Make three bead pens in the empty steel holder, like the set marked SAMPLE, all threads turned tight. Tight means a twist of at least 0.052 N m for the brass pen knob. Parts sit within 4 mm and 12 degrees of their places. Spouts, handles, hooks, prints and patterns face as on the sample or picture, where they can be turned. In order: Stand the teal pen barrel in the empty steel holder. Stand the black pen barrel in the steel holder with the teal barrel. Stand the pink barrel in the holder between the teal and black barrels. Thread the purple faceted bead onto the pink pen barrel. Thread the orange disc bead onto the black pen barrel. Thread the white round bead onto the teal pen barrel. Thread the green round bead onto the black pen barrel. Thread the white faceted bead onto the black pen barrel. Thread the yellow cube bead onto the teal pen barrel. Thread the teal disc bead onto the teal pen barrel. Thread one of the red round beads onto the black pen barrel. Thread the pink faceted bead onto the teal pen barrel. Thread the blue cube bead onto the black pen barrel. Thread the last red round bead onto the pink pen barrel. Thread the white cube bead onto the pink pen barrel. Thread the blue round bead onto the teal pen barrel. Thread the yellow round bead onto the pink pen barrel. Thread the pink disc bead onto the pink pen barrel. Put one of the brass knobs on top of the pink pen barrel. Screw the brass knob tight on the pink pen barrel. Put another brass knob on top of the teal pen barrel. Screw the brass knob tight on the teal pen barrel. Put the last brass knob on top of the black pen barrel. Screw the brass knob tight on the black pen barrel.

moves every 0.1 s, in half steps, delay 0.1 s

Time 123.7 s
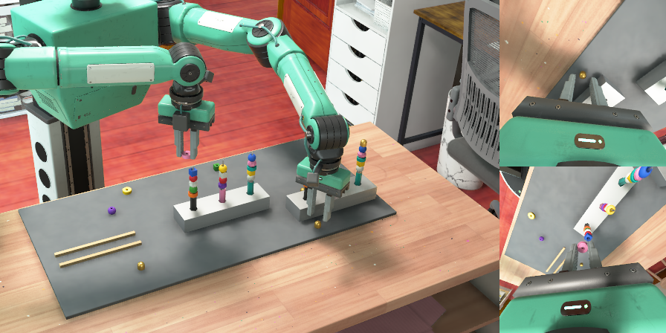C533 R475711589501600501597499476020e381655569 L546750585500600498415501553029e517682675

R573498531
R556500524
R536498518
R521498512e529500515
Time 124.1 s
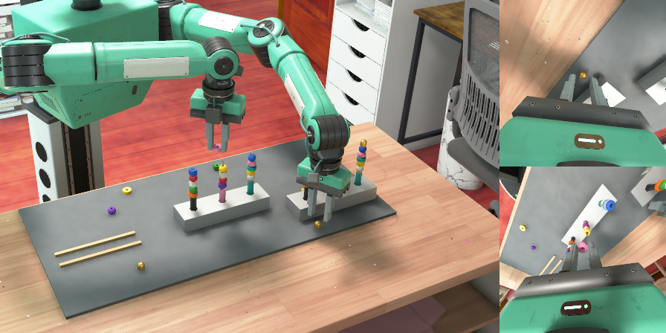C533 R490711595501600501598499478020e397655575 L546750585500600498415501553029e517681675

R510498507
R504498505500498500500
hold
hold
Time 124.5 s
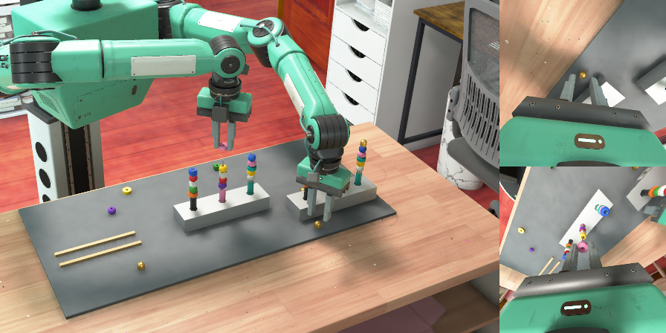C533 R492711596501600501598499479020e400654577 L546750585500600498415501553029e517681675

R499498502
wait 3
R497498501
hold
hold
R496498502
hold
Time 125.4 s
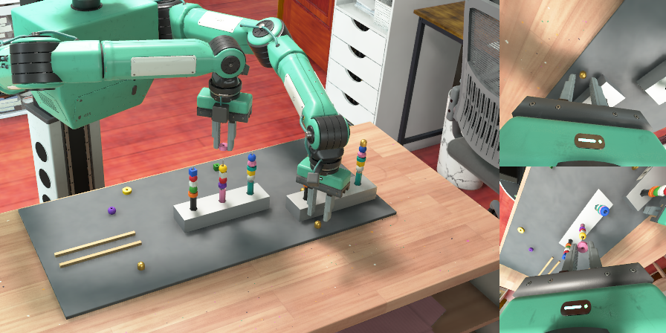C533 R492711596501600501598499479020e400655577 L546750585500600498415501553029e517682675

hold
R499508502
R501520503 L498500503500500500497
R499528502 L499508504
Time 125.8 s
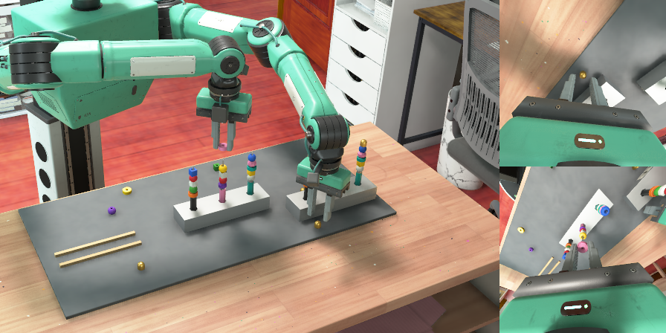C533 R492711596501600501598499479020e400655576 L546750585500600498415501553029e517682675

R498530503 L499518504500500500497
R498526503 L499526504
R499522502 L498526503
R499520502 L498518503
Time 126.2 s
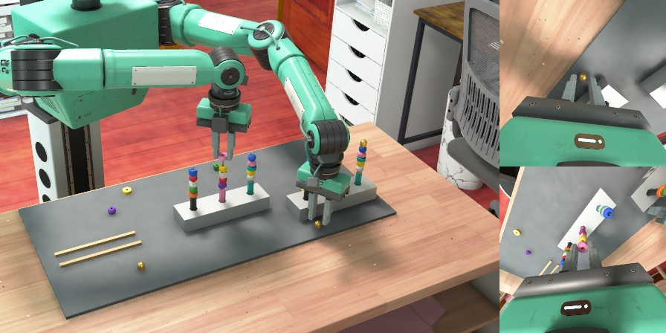C533 R492718596501600501598499479020e401658575 L546754585500600498415501553025e518684675

R498520503 L498510503
R496514502 L498504503
R497506501 L498502503
R499500502
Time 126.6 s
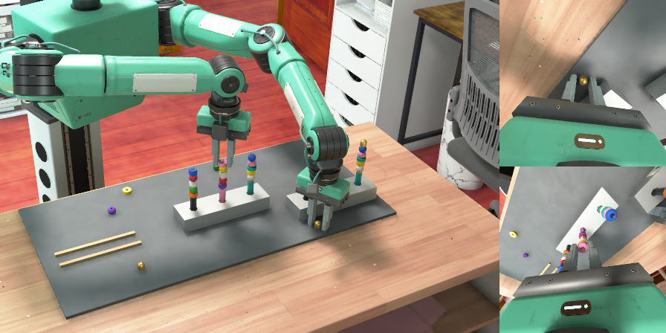C533 R492722596501600501598499479020e401660574 L546757585500600498415501553025e518685675

R499500502500500500512 L498498503500500500497
hold
L499498502500500500497
hold
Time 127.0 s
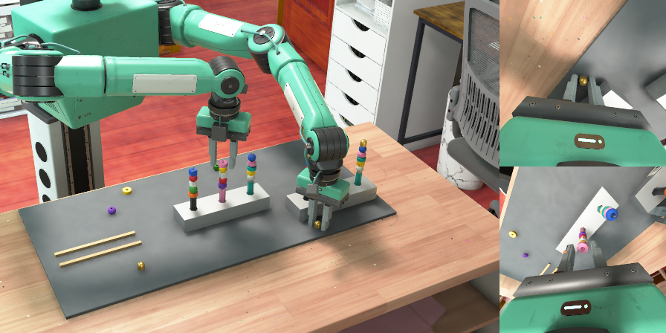C533 R492722596501600501598500479032e401660574 L546757585500600498415501553022e518686675

L498496503500500500497
hold
L498496503500500500497
hold
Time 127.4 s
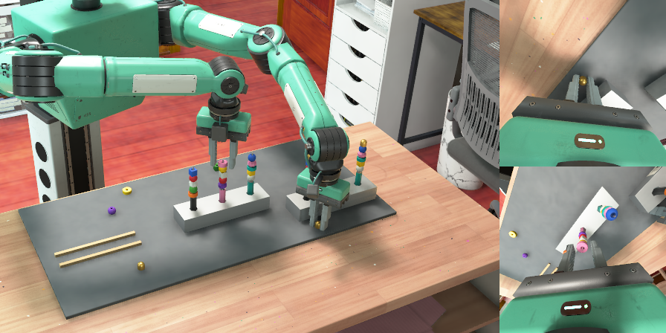C533 R492722596501600501598499479032e401660574 L547757585500600498415500553016e518686674

hold
L498498503498500499497
hold
hold
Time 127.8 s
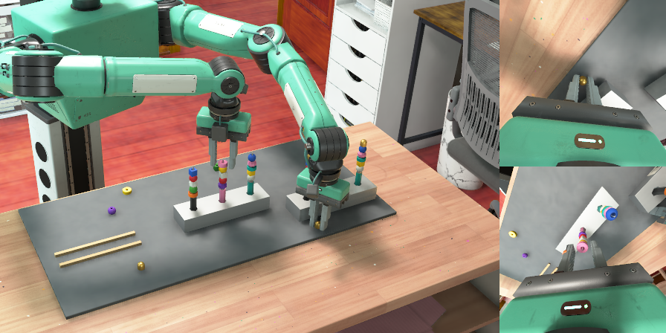C533 R492722596501600501598499479032e401660574 L547757585500600498415501553015e518686674

hold
hold
hold
L496498502
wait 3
L498498503500500500497
R499496502 L498496503
R499484502 L498484503500500500497
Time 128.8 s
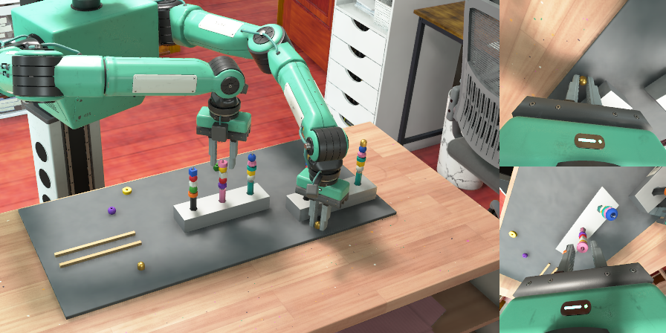C533 R492722596501600501598499479032e401660574 L546757585500600498415501553015e518686675

R496468502 L497466505500500500497
R481450496498496499500 L494438505500498500500
R461442490500492500504e466476493 L487416505500492500500
R433456478500488500500e440482481 L473412508500482500497
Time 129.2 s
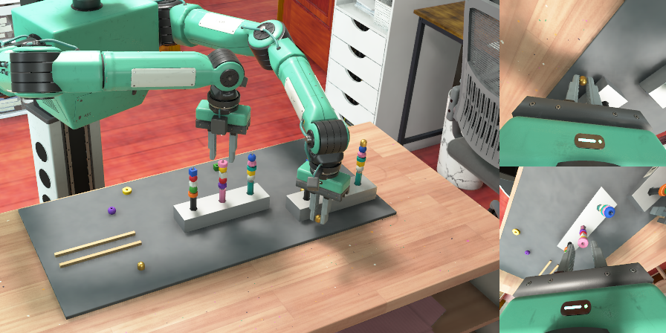C533 R491716596501600500598499480032e399657575 L546750585500600498415501553015e518682675

R411478467500486500500e420496469 L459422510500472500500
R400492462500486500500e409508466 L453434511500466500500
R400494462500486500500e407512469 L452440510500464500500e489450509
R403496464500486500500e409516473 L450444512500464500500
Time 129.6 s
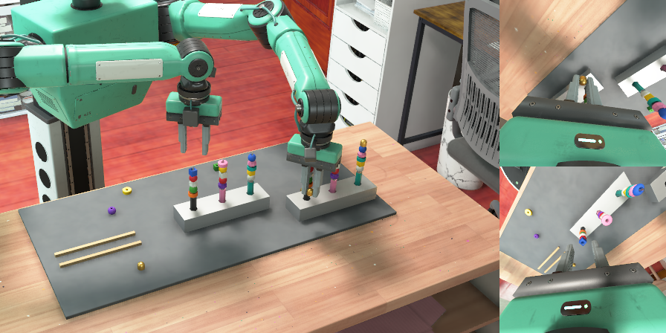C533 R474710589501600500599499489036e382655569 L539733586500600498407501536015e518669679

R403494464500486500500e408518478 L452442513500464500500
R402496466501486503500e409520483 L452446513500464500500
R406494467501486503500e410520489 L452448513500464500500
R420494471499488502500e424520494 L449454513500464500500
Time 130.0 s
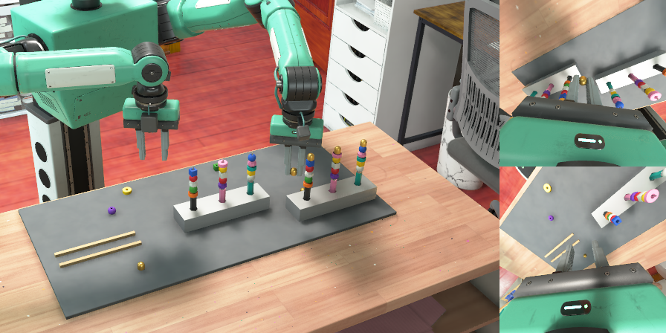C533 R453710581502600501600498500036e360658564 L529722588501600498400501510015e515658683

R436496477500490500500e439518497 L444462514499464502500
R456498486 L441472515499464502500
R473498493499496502500 L438480515501464503500
R487498498 L435490516502464501500
